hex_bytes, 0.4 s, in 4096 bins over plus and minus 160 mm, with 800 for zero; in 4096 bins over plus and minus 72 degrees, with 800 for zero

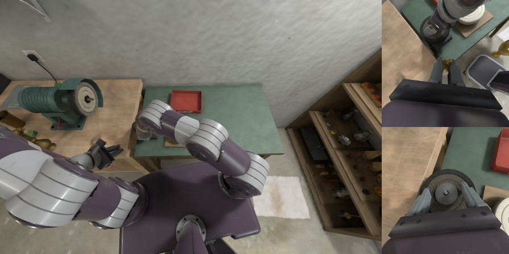R -283 762 450, -29 70 66, 91 -1 41, 75. L -348 665 244, 30 75 59, 67 28 -69, 18. Base. Camera 1685, 0 87 48, 100 0 0

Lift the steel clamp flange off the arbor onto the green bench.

7F27FD83180380180433C800800800800800800FF5800800800
